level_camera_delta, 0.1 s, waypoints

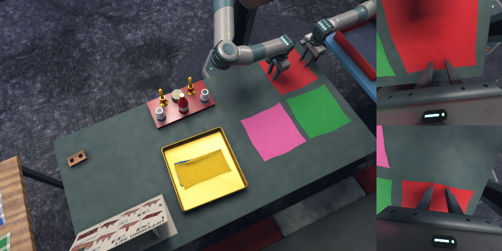R 423 1250 848, 0 100 0, -42 0 91, 40. L 618 1250 934, 0 100 0, -43 0 90, 40. Base. Camera 1274, -4 92 40, 100 4 0

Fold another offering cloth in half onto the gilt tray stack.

R502506499 L503507499500500500500 B500500500
